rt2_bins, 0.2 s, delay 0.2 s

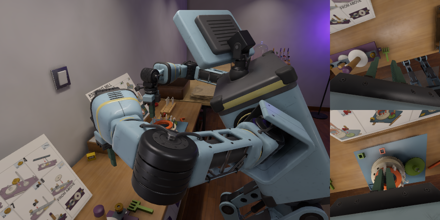R 525 -96 178, 0 1 -100, 1 -100 -1, 8. L 484 310 211, -1 -1 -100, -49 -87 1, 34. Base. Camera 168 761 620, 29 -86 -41, -95 -30 -4

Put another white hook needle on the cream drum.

0 128 128 125 128 128 128 243 128 128 128 128 128 128 177 128 128 128
